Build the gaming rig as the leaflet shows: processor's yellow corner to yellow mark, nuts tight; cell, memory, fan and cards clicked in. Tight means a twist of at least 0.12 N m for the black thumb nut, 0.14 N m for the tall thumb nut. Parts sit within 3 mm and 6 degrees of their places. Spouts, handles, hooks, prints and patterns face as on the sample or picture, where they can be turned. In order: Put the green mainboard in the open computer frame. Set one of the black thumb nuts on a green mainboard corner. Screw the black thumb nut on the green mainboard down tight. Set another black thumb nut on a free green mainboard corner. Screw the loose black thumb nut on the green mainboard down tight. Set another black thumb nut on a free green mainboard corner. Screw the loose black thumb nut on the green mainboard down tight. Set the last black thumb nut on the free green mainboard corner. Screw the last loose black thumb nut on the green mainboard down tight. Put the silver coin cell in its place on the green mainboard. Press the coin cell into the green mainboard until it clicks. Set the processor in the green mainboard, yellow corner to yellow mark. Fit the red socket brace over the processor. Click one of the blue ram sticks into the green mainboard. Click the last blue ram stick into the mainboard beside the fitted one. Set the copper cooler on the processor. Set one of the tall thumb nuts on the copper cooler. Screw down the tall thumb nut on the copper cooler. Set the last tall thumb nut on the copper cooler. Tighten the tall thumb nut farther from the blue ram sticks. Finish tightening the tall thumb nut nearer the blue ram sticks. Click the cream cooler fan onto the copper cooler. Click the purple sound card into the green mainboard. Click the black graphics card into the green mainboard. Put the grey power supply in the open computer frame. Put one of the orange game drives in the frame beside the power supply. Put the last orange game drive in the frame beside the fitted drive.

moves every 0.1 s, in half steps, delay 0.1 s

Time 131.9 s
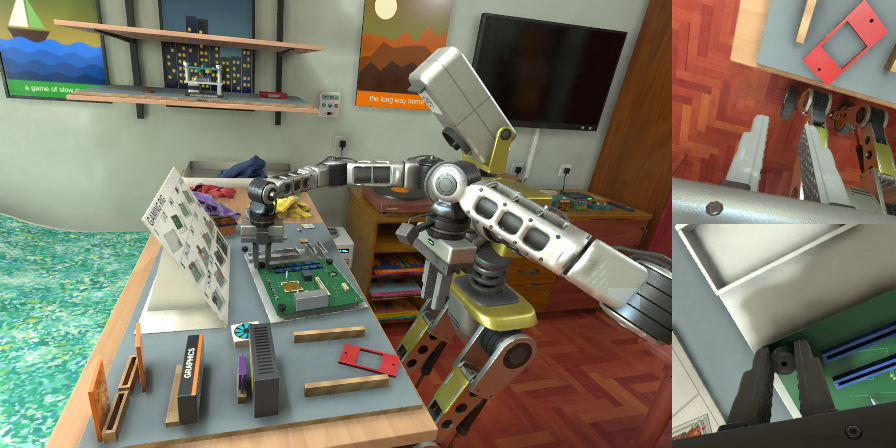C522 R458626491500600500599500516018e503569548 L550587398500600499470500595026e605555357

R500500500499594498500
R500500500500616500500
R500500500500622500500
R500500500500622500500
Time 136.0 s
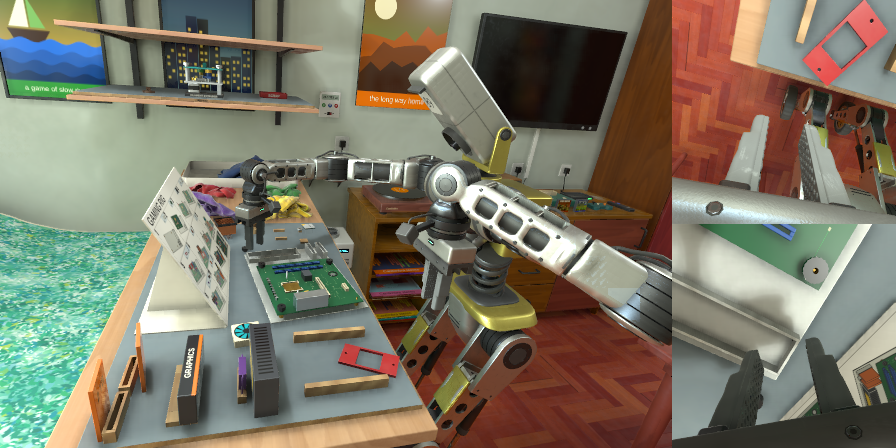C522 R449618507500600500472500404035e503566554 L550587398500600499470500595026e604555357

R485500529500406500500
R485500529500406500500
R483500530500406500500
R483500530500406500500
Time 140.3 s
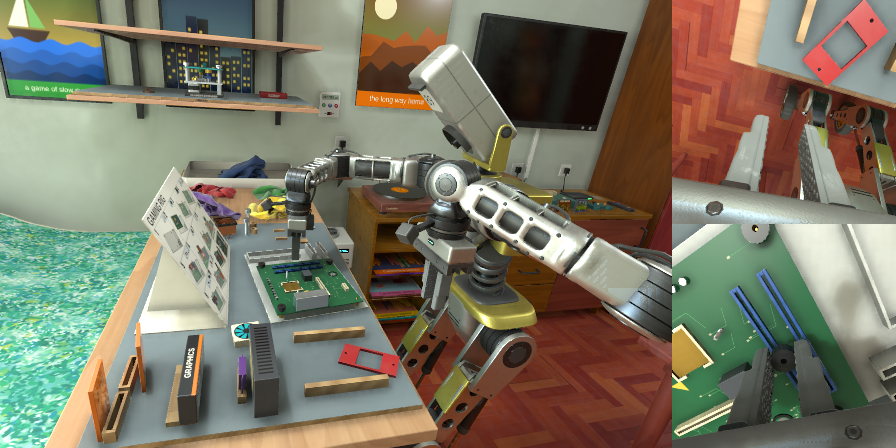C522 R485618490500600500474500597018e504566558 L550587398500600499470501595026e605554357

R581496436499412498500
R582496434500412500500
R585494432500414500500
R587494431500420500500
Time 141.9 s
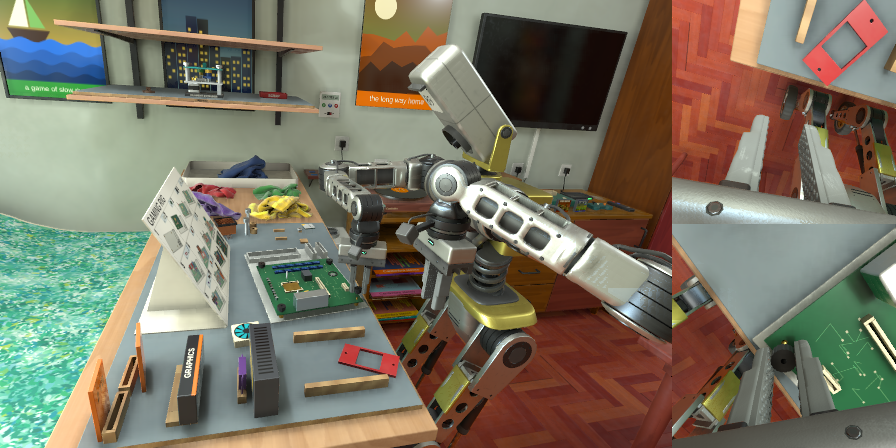C522 R523622460500600500400500506018e503568529 L550587398500600499470500595026e605554357

R500510500
R500510500
R500510500
R500510500
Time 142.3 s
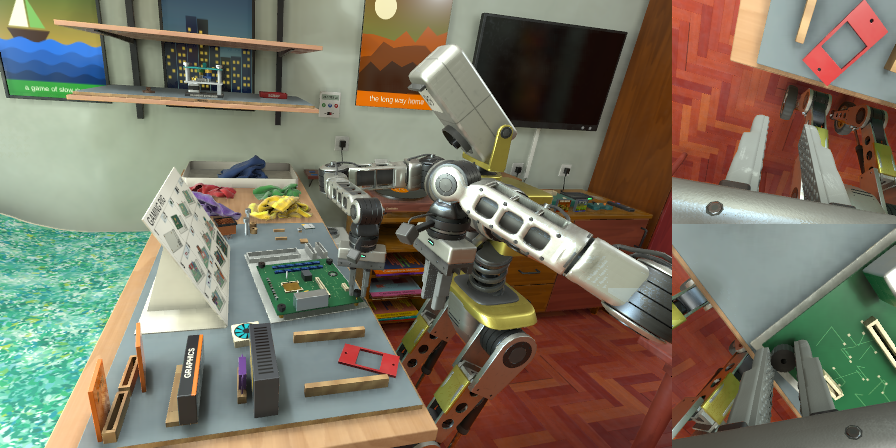C522 R523624460500600500400500506018e503569529 L550587398500600499470500595026e605554357

R500510500
hold
R498504501
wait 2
R498504501500550500500
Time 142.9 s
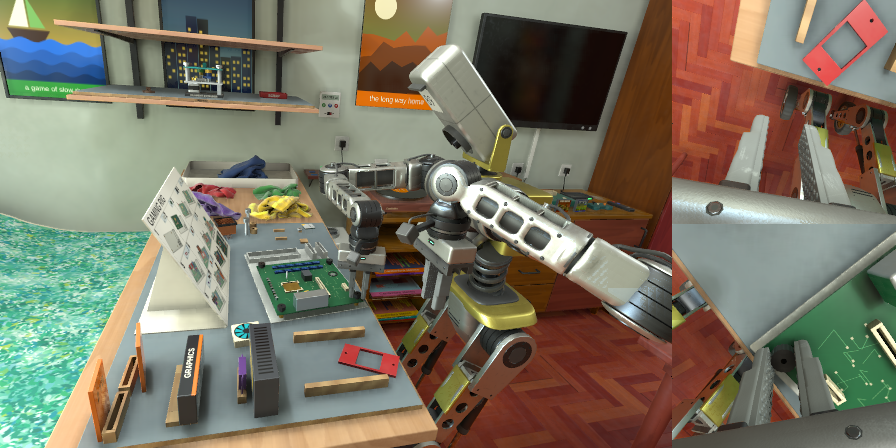C522 R523625460500600500400500506018e503570529 L550587398500600499470500595026e605554357

R500504500500600500500
R500504500500620500500
R500504500500622500500
R500504500500622500500
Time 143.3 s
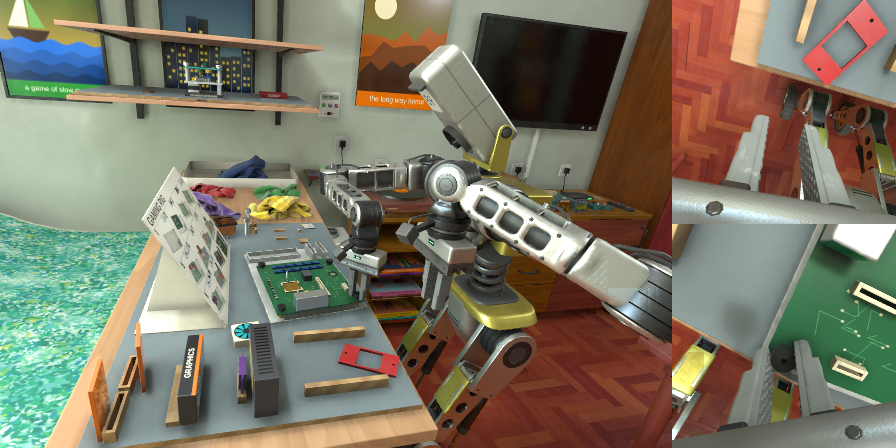C522 R523625460500600500426500568018e503572529 L550587398500600499470500595026e605554357

R500504500500622500500
R500504500500624500500
R500504500500624500500
R498504501500624500500
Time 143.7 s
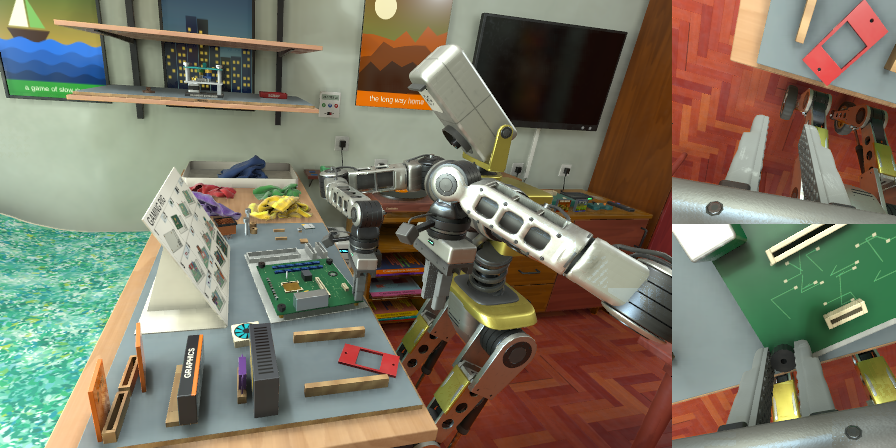C522 R523625460500600500507500600018e504574529 L550587398500600499470500595026e605554357

R498504501499624498500
R498504501500624500500e504524500
R498504501500622500500
R498504501500622500500
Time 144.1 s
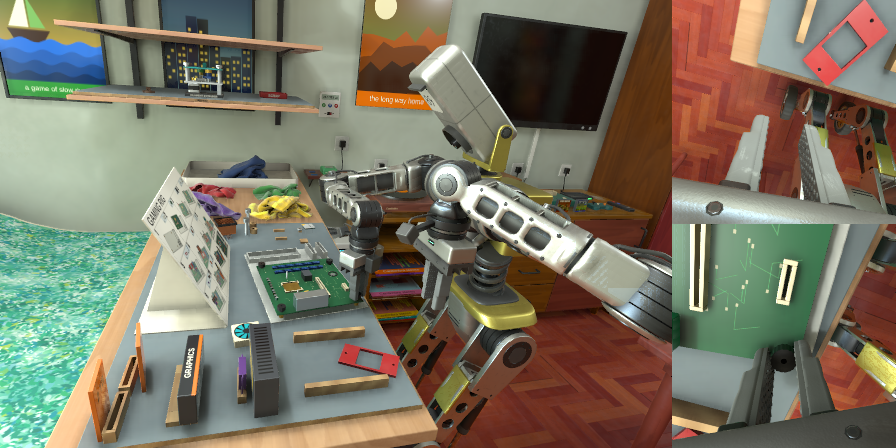C522 R523625460500600500582500557018e504578529 L550587398500600499470500595026e605555357

R498504501500624500500
R498504501500624500500e503510501
R498504501500624500500e499496503
R498504501500624500500
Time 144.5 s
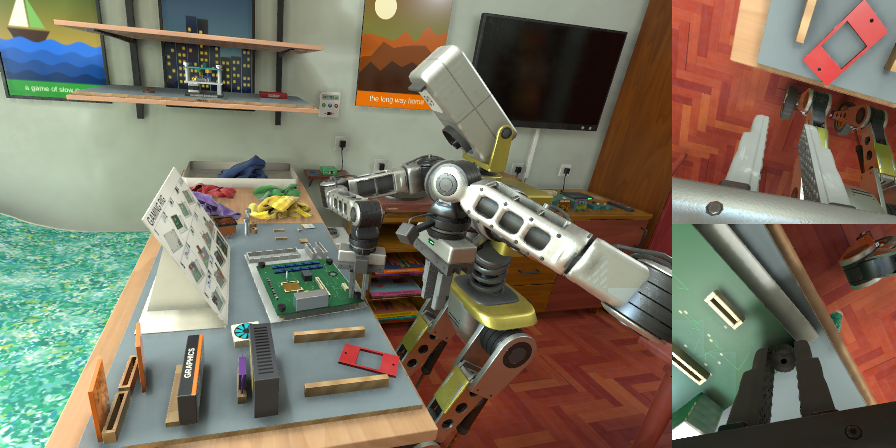C522 R523625460500600500596500471018e505579529 L550587398500600499470500595026e605554357

R498504501502624499500
R498504501502622499500e500500500
R498504501500622500500e497492503
R498504501500624500500
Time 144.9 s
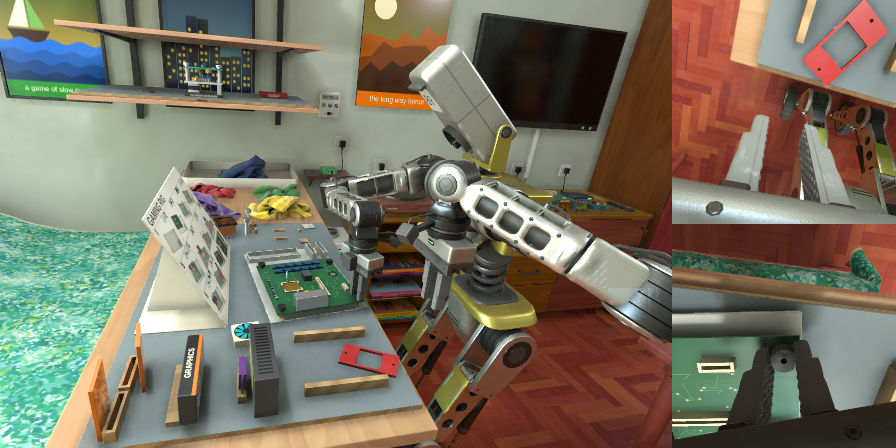C522 R523625460500600500537500407018e505579529 L550587398500600499470500595026e605554357

R498504501500624500500
R498504501500624500500e499498503
R498504501500616500510e496488502
R498504501500574500507
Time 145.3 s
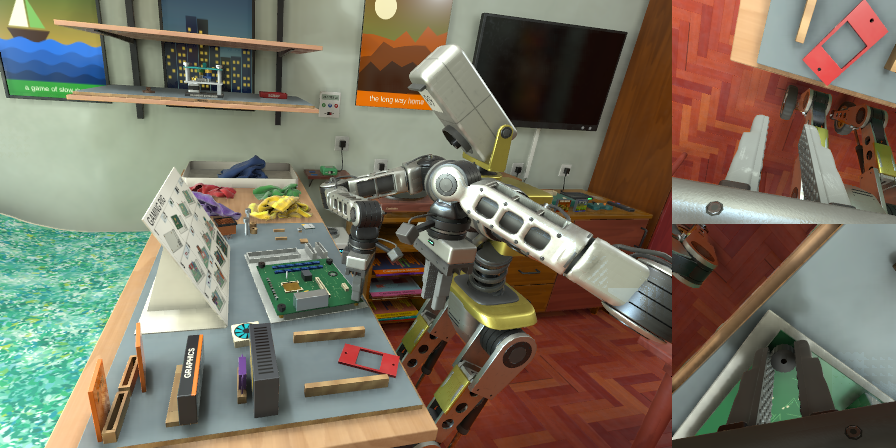C522 R523625460500600500451500413018e505579529 L550587398500600499470500595026e605554357

hold
hold
R502498499500492500500
R502500499500450500500
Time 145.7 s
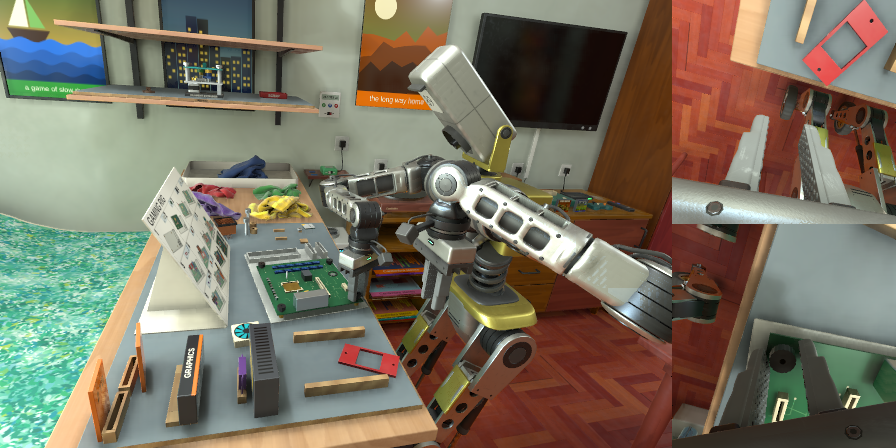C522 R523625460500600500434500425025e505580529 L550587398500600499470500595026e605555357

R500500500500406500500
R500500500500384500500
R500500500500378500500
R500500500500378500500
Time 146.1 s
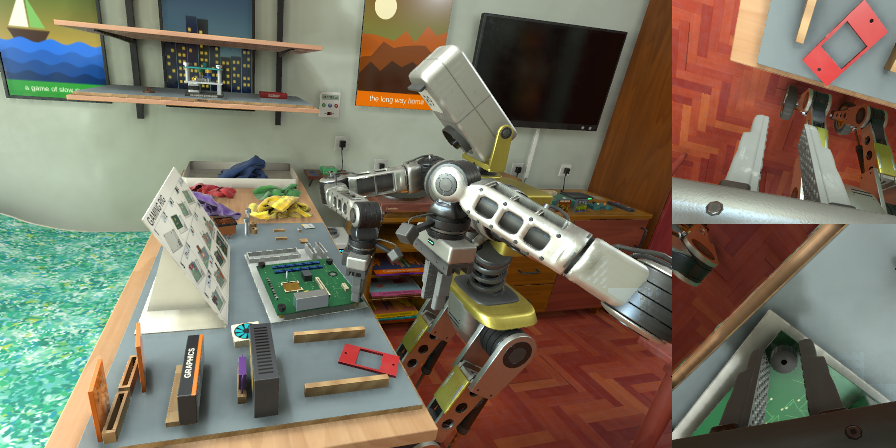C522 R523625460500600500495500400025e504576529 L550587398500600499470500595026e605555357

R500500500500378500500
R500500500500378500500
R500500500500378500500
R500500500500380500500
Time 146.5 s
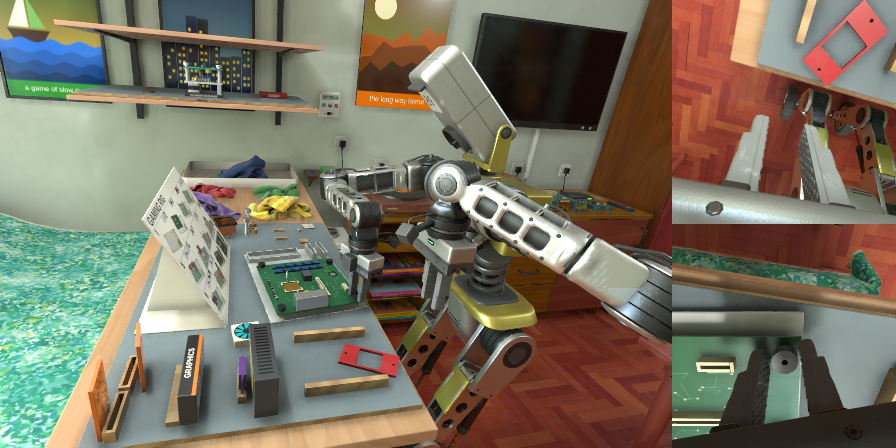C522 R523626460500600500575500434025e503573529 L550587398500600499470500595026e605555357

R500500500500380500500
R500500500500378500500
R500500500500378500500
R500500500499378498500
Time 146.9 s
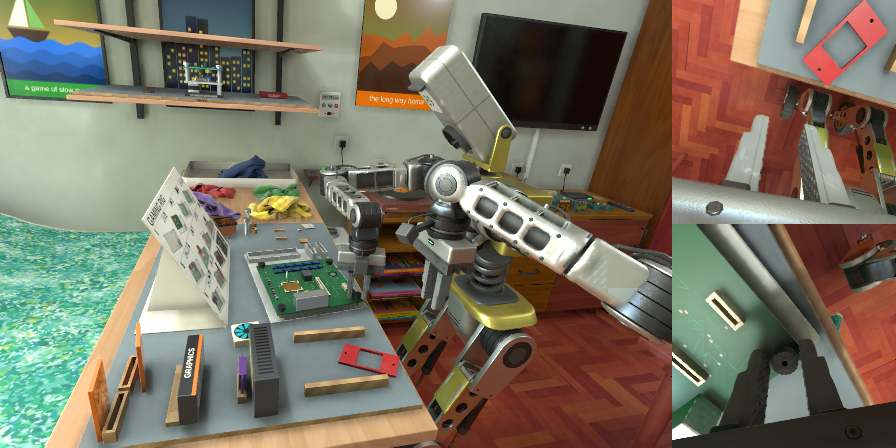C522 R523625460500600500596500529025e503571529 L550587398500600499470500595026e605555357

R500500500499378498500
R500500500500378500500
R500500500500378500500
R500500500500378500500
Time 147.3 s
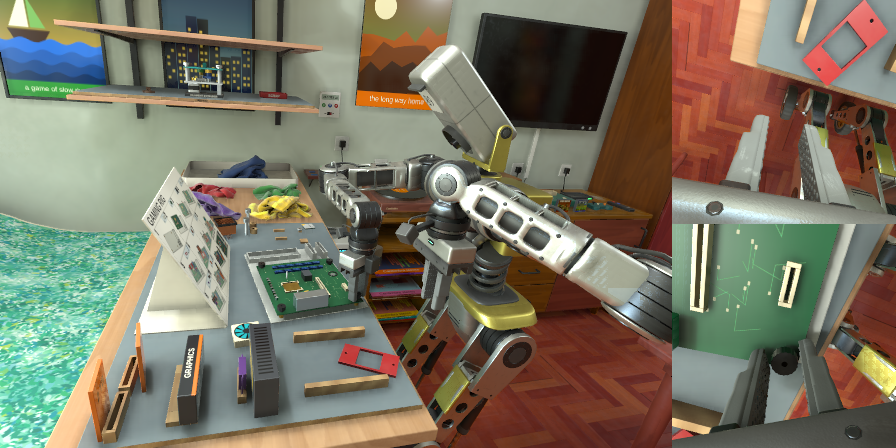C522 R523626460500600500547500588025e503569529 L550587398500600499470500595026e605555357

R500500500500378500500
R500500500500378500500
R500500500500378500500
R500500500500380500500
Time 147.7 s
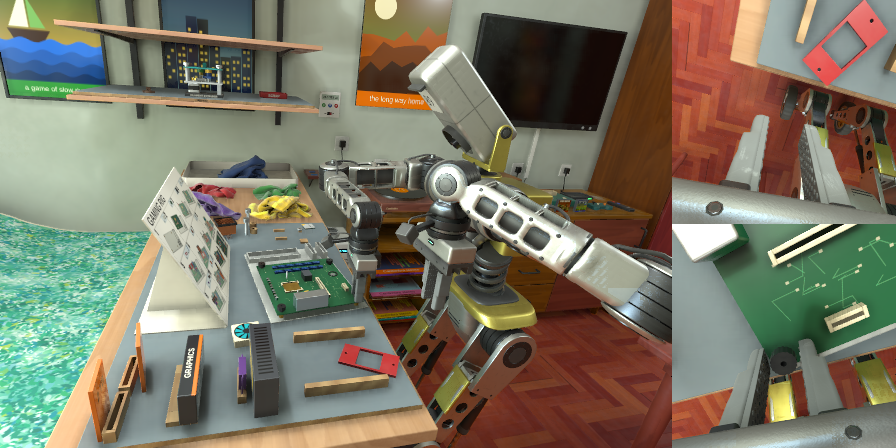C522 R523626460500600500461500592025e503567529 L550587398500600499470500595026e605555357

R500500500500380500500
R500500500500378500500
R500500500500386500500
R500500500500428500500
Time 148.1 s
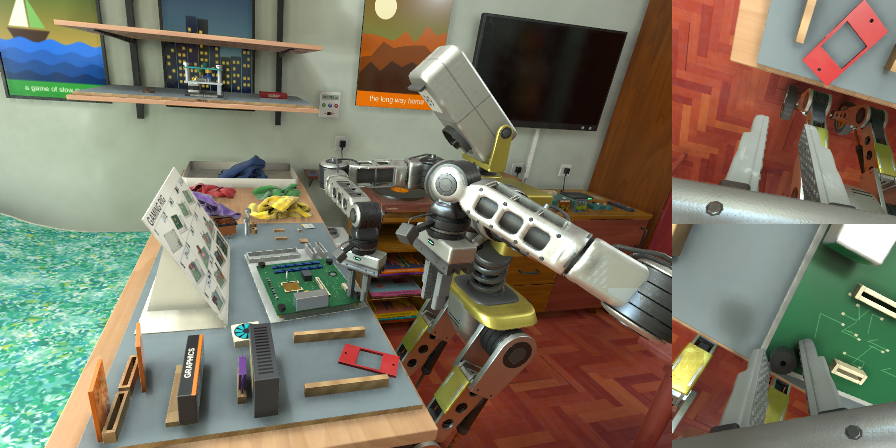C522 R523625460500600500404500527025e503566529 L550587398500600499470500595026e605555357

R500500500500472500500
hold
hold
R500500500500502500475
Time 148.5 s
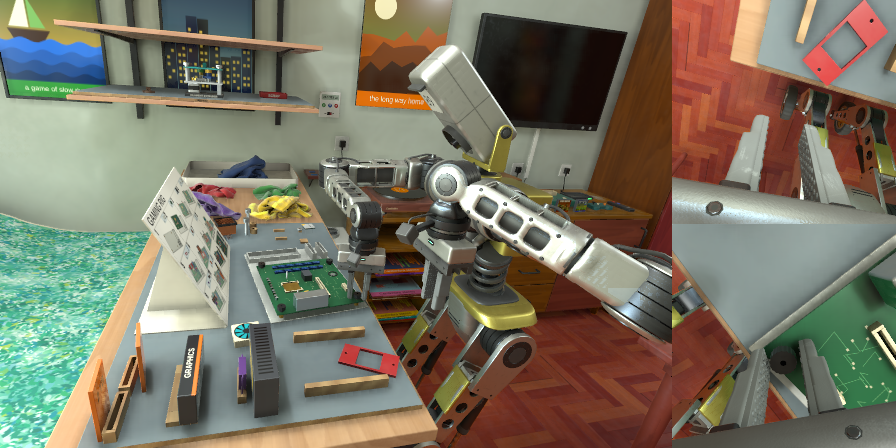C522 R523625460500600500400500506025e503566529 L550587398500600499470500595026e605555357

hold
hold
hold
R500500500500508500500
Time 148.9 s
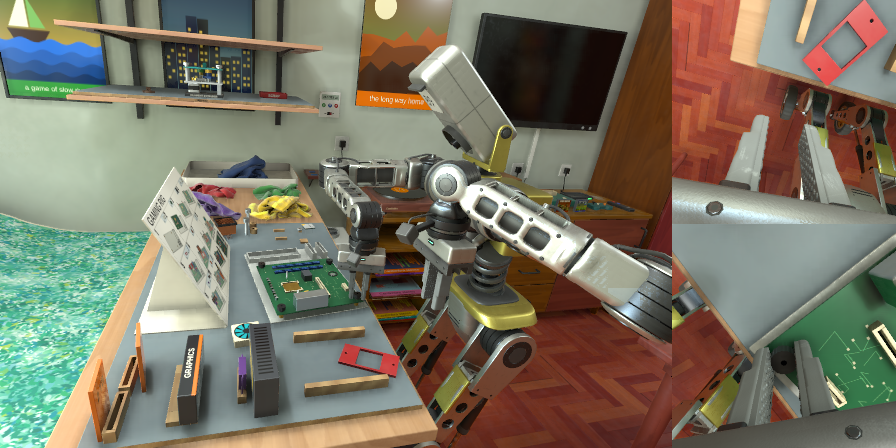C522 R523625460500600500400500506018e503566529 L550587398500600499470500595026e605555357

R500500500500550500500
R500500500500594500500
R500500500500616500500
R498500501500622500500
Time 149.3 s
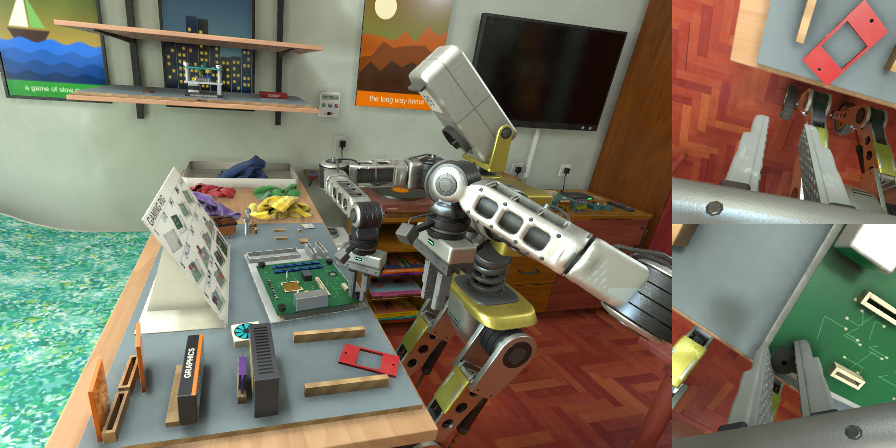C522 R523625460500600500420500559018e503566529 L550587398500600499470500595026e605555357

R498500501500622500500
R498500501500622500500
R498500501500622500500
R498500501500622500500
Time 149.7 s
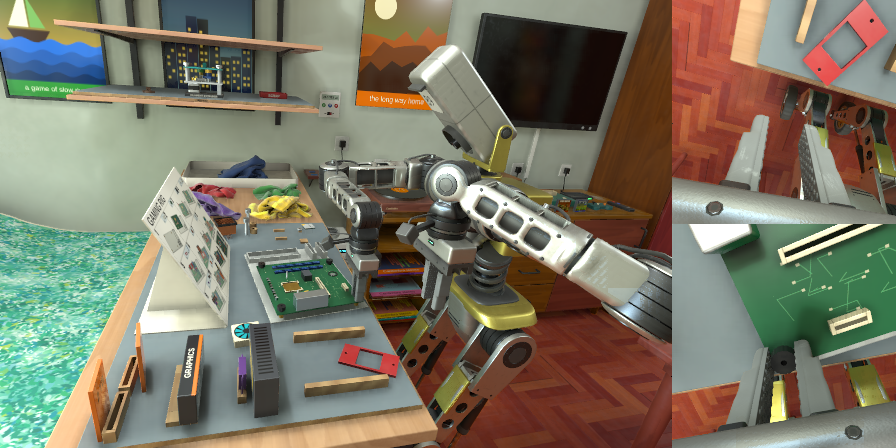C522 R523626460500600500496500600018e503568529 L550587398500600499470500595026e605555357

R498500501500622500500
R498500501500622500500
R498500501500622500500
R498500501500622500500
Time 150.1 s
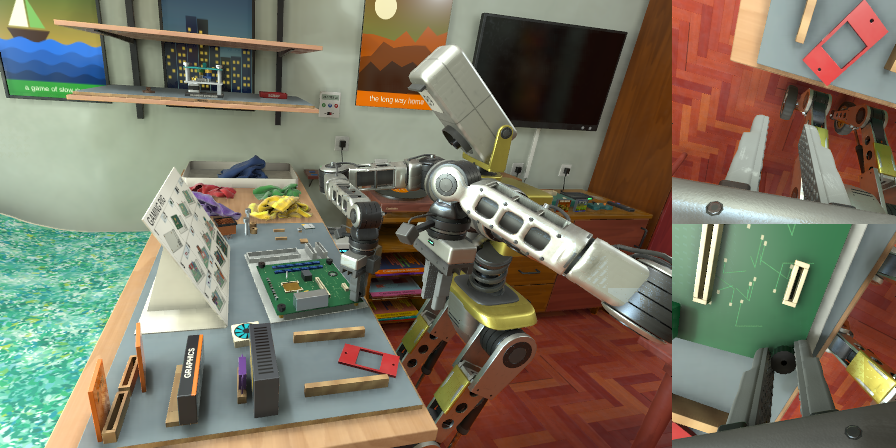C522 R523626460500600500576500565019e503570529 L550587398500600499470500595026e605555357

R498500501500622500500
R498500501500622500500
R498500501500622500500
R498500501500622500500
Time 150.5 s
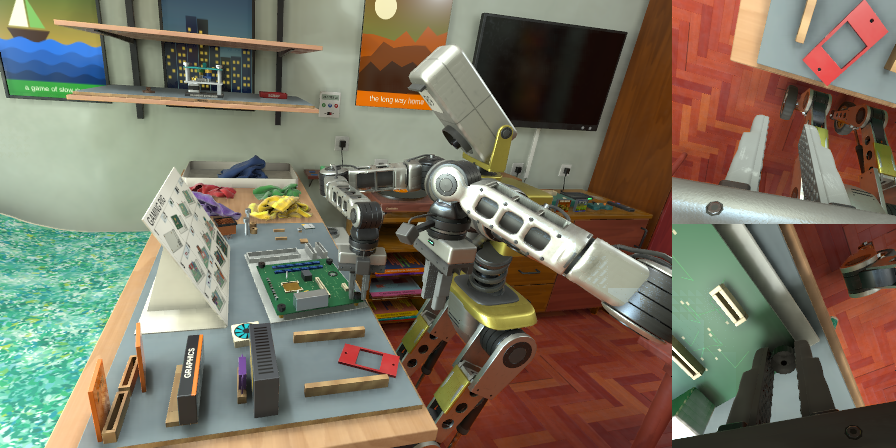C522 R523626460500600500598500481019e503572529 L550587398500600499470500595026e605555357

R498500501500622500500
R500500500499622498500
R500500500499622498500
R500500500500620500500
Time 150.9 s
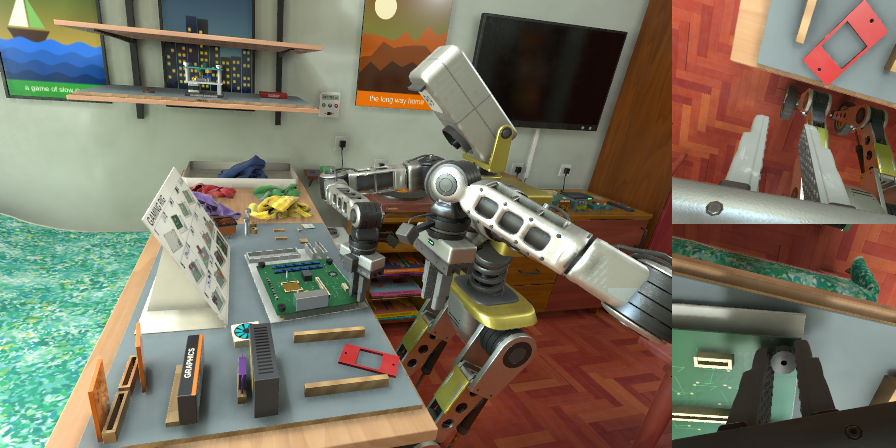C522 R523626460500600500546500411019e504575529 L550587398500600499470500595026e605555357

R500500500500620500500
R500500500500622500500
R500500500500622500500
R500500500500614500510
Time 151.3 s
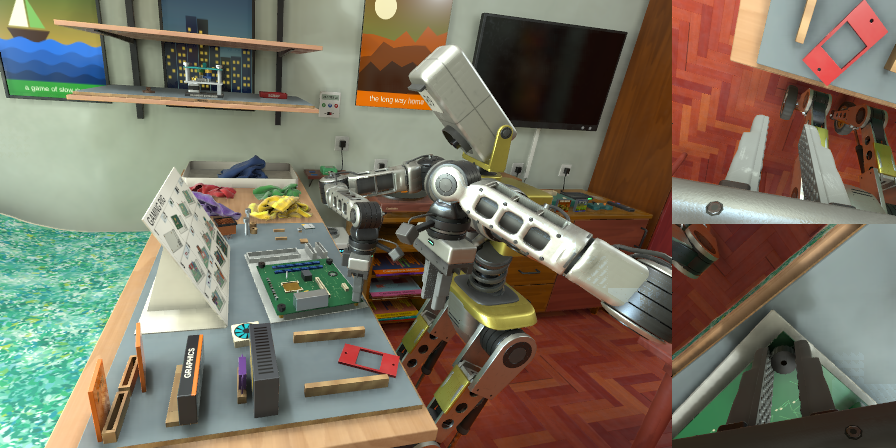C522 R523626460500600500460500408019e504578529 L550587398500600499470500595026e605555357

R500500500500572500507
R500500500500526500500
R500500500500504500500
R500500500500492500500
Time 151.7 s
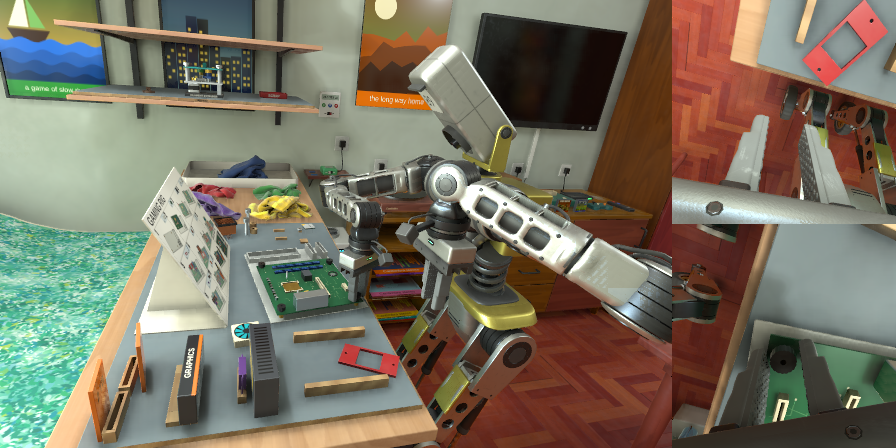C522 R523626460500600500433500426026e505580529 L550587398500600499470500595026e605555357

R500500500500450500500
R501502502500404500500
R500500500500382500500
R500500500500380500500
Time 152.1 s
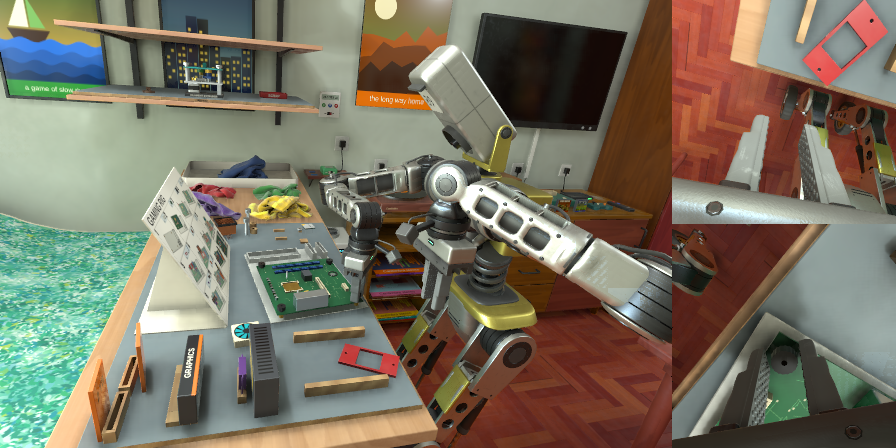C522 R523626460500600500485500401026e504577530 L550587398500600499470500595026e605555357

R500500500500378500500
R500500500500378500500
R500500500500378500500
R500500500500378500500
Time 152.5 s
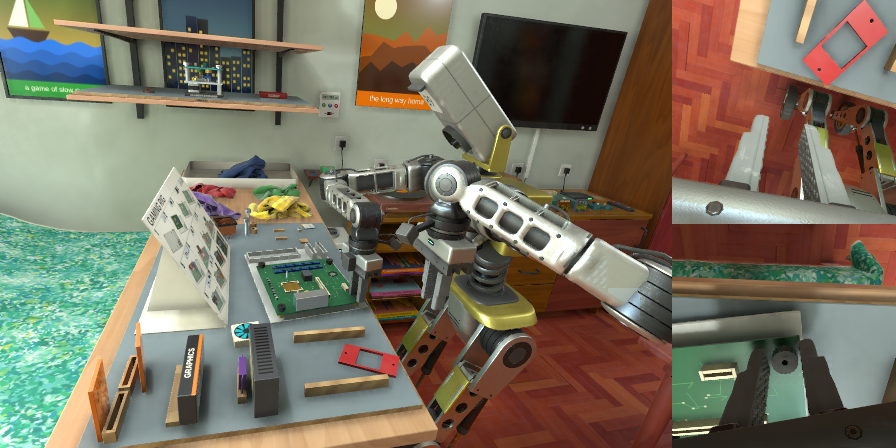C522 R523626460500600500568500426026e503574529 L550587398500600499470500595026e605555357

R500498500500378500500
R500500500500380500500
R500500500500380500500
R500500500500378500500
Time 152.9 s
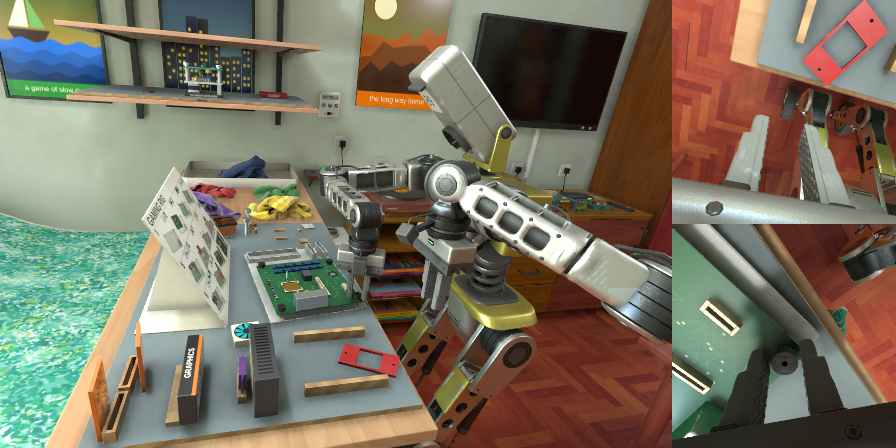C522 R523626460500600500600500506026e503571529 L550587398500600499470500595026e605555357

R500500500500378500500
R500500500500378500500
R500500500500378500500
R500500500500378500500
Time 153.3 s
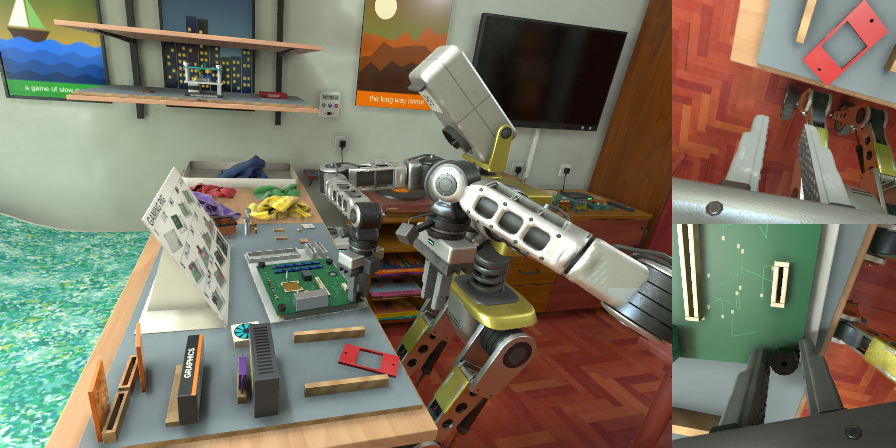C522 R523626460500600500557500582026e503569529 L550587398500600499470500595026e605555357

R500500500500378500500
R500500500500378500500
R500500500500378500500
R500500500500378500500
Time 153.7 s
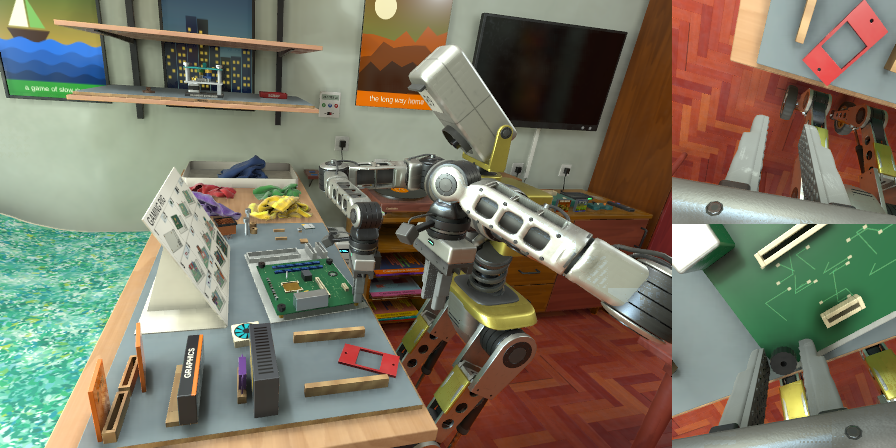C522 R523626460500600500471500596026e503567529 L550587398500600499470500595026e605555357

R500500500500380500500
R500500500500380500500
R500500500500378500500
R500500500500386500500
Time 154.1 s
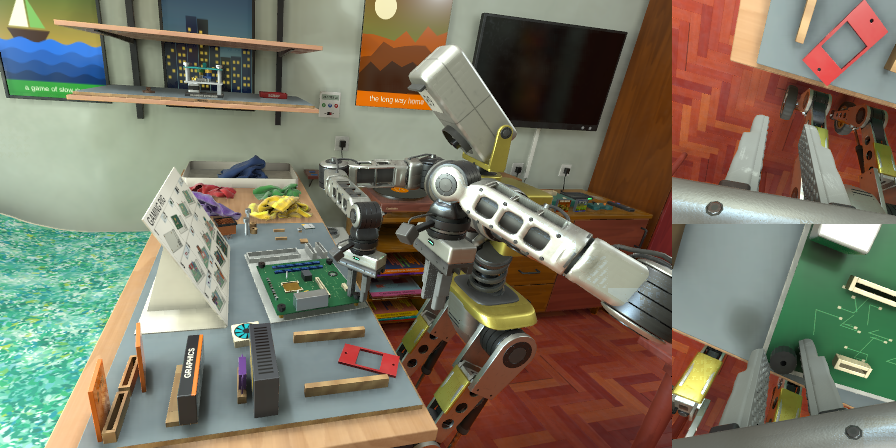C522 R523626460500600499407500537026e503566529 L550587398500600499470500595026e605555357

R500500500500428500500
hold
R500500500500496500500
hold
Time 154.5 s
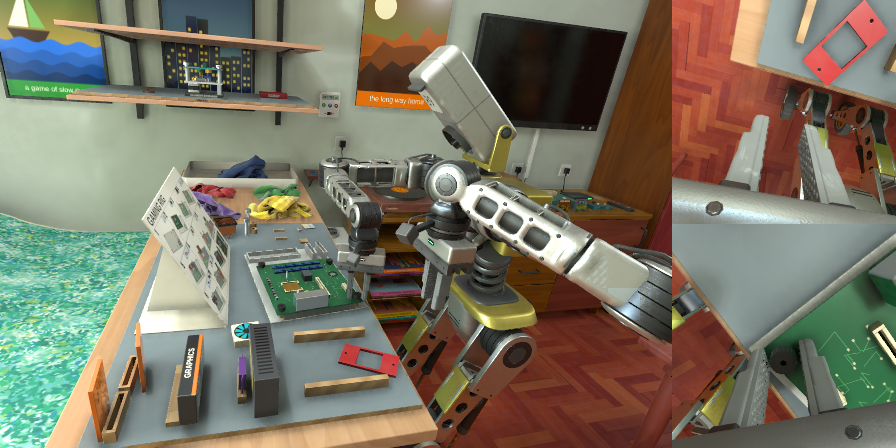C522 R523626460500600499400500506026e503566529 L550587398500600499470500595026e605555357

hold
R500500500500500500474
hold
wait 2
R500500500501508502500
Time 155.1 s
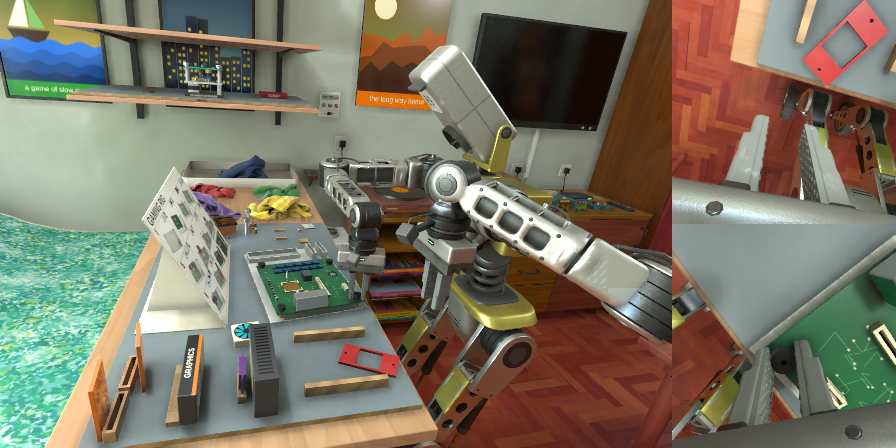C522 R523626460500600499400500506018e503566529 L550587398500600499470500595026e605555357

R500500500501550502500
R500500500500594500500
R500500500500616500500
R498500501500622500500
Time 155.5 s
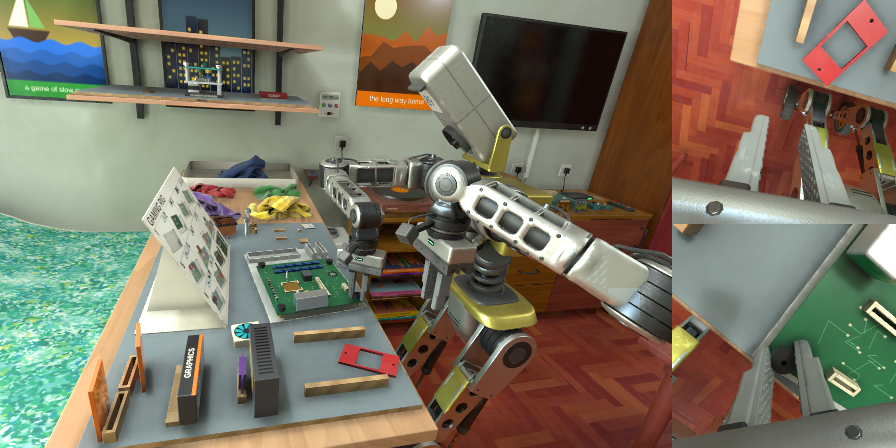C522 R523626460500600500413500550018e503566529 L550587398500600499470500595026e605555357

R498500501500622500500
R498500501500622500500
R498500501500622500500
R498500501500622500500
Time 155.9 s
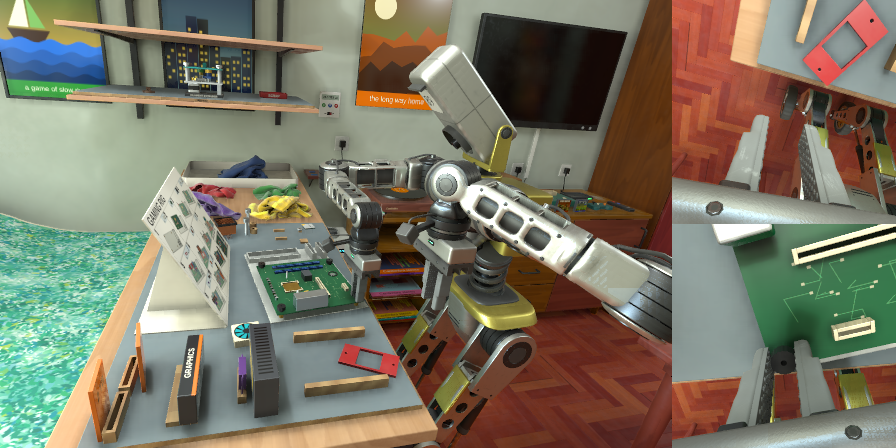C522 R523626460500600500485500599018e503568529 L550587398500600499470500595026e605555357

R498500501500622500500
R498500501500622500500
R498500501500622500500
R498500501500622500500
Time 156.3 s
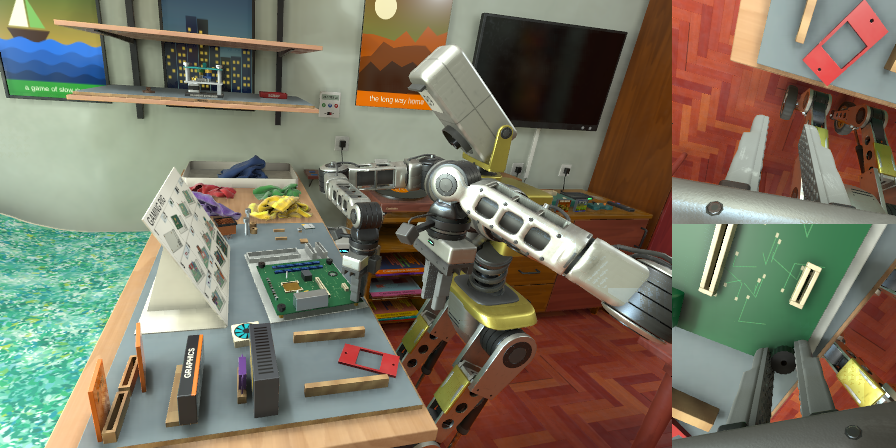C522 R523626460500600500568500573018e503570529 L550587398500600499470500595026e605555357

R498500501500622500500
R498500501500622500500
R499500503500622500500
R499500503500622500500
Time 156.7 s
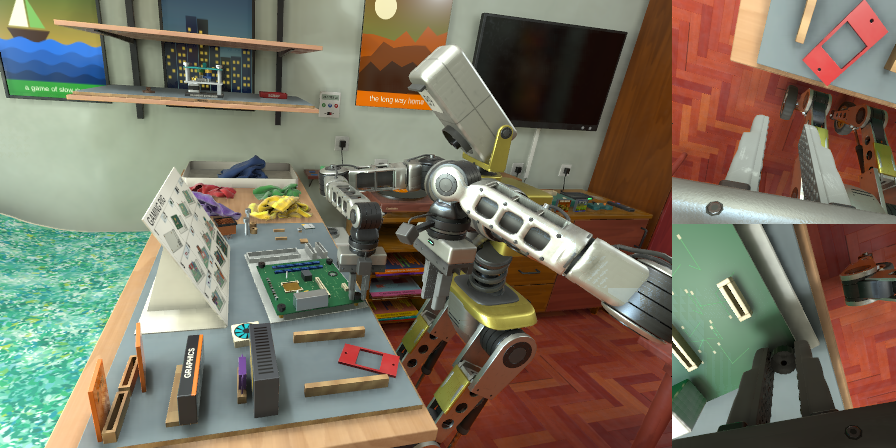C522 R523626460500600500600500492018e503572529 L550587398500600499470500595026e605555357

R499500503500622500500
R501500502500622500500
R501500502500622500500
R501500502500622500500
